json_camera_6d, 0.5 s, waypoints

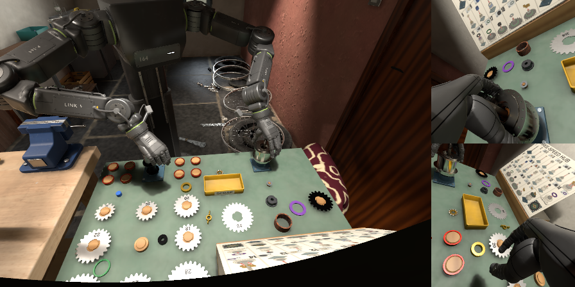R -171 56 650, 9 68 73, 78 40 -47, 10, tips 13 23 105, 13 55 105, 5 37 62, -9 34 55, -18 33 50. L 180 17 745, -3 76 65, -60 -54 60, 81, tips 13 11 103, 17 -89 104, 4 -89 106, -11 -90 102, -23 -86 87. Base. Camera 1404, 0 -75 -66
{"right": {"position": [-0.171, 0.056, 0.650], "rotation": [0.615, -0.612, 0.497, 0.784, 0.405, -0.470], "gripper": 0.010, "thumb": [0.013, 0.023, 0.105], "index": [0.013, 0.055, 0.105], "middle": [0.005, 0.037, 0.062], "ring": [-0.009, 0.034, 0.055], "little": [-0.018, 0.033, 0.050]}, "left": {"position": [0.180, 0.017, 0.745], "rotation": [-0.801, 0.374, -0.467, -0.598, -0.536, 0.596], "gripper": 0.081, "thumb": [0.013, 0.011, 0.103], "index": [0.017, -0.089, 0.104], "middle": [0.004, -0.089, 0.106], "ring": [-0.011, -0.090, 0.102], "little": [-0.023, -0.086, 0.087]}, "base": [0.000, 0.000, 0.000]}

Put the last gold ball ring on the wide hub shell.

{"right": {"position": [-0.171, 0.056, 0.650], "rotation": [0.615, -0.612, 0.498, 0.784, 0.405, -0.470], "gripper": 0.010, "thumb": [0.013, 0.023, 0.105], "index": [0.013, 0.056, 0.105], "middle": [0.005, 0.037, 0.062], "ring": [-0.009, 0.034, 0.055], "little": [-0.017, 0.033, 0.049]}, "left": {"position": [0.174, -0.035, 0.696], "rotation": [-0.742, 0.387, -0.547, -0.668, -0.497, 0.554], "gripper": 0.081, "thumb": [0.013, 0.011, 0.103], "index": [0.018, -0.089, 0.104], "middle": [0.004, -0.089, 0.106], "ring": [-0.011, -0.091, 0.102], "little": [-0.023, -0.088, 0.086]}, "base": [0.000, 0.000, 0.000]}
